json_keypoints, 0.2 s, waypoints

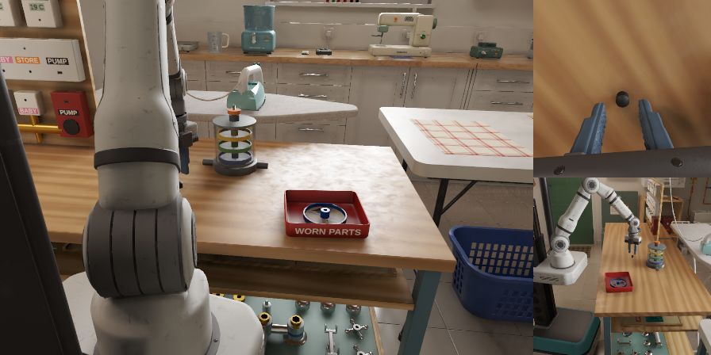R 501 225 44, 1 0 -100, 95 -30 1, 34. Base. Camera -239 -246 431, 86 28 -43, 31 -95 2
{"arm": {"points": [500.0, 224.9, 163.6, 475.2, 233.5, 43.4, 526.6, 217.2, 43.8]}, "base": [0.0, 0.0, 0.000]}

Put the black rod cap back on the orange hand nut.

{"arm": {"points": [500.2, 225.0, 134.7, 475.3, 233.6, 14.6, 526.7, 217.3, 14.9]}, "base": [0.1, 0.0, 0.000]}
